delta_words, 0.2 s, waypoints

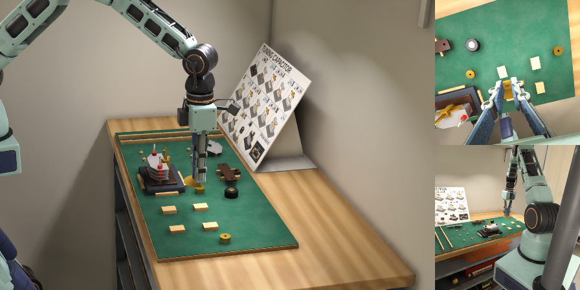R -20 733 1592, 1 100 0, 25 0 -97, 17. Base. Camera 851, 1 38 92, 100 -3 0

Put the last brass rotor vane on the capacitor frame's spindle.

R left 21 up 23 away 38 tipaway 0 close 4 B500500500
